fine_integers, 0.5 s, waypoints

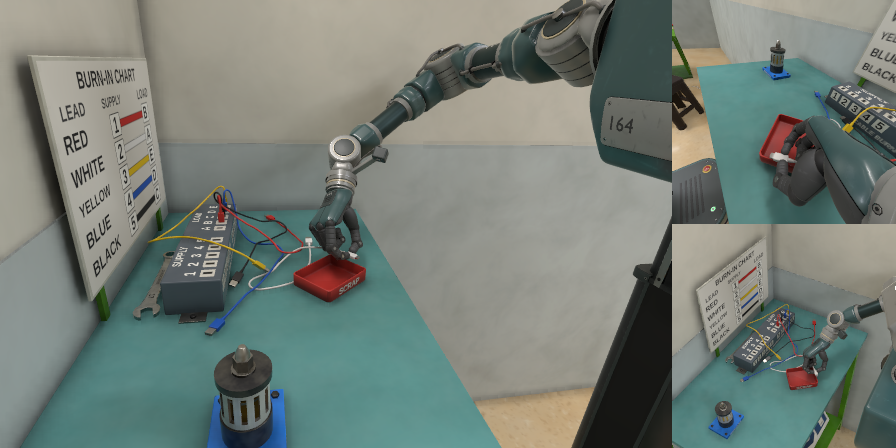R 367 -263 852, -30 37 -88, 76 65 1, 2, tips 18 34 106, 20 56 109, 7 46 62, -10 43 56, -22 42 51. Base. Camera 516 367 1194, -17 -91 -39, -98 17 4
36717,-26321,85191,-11185,-24316,-3042,218,1777,3386,10649,1955,5644,10896,660,4564,6218,-1002,4271,5556,-2171,4177,5051,0,0,0

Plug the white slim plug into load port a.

36717,-26321,84791,-11172,-24333,-3043,0,1817,4102,10336,1993,4868,10447,663,4469,6300,-1012,4273,5547,-2132,4176,5053,8,6,12
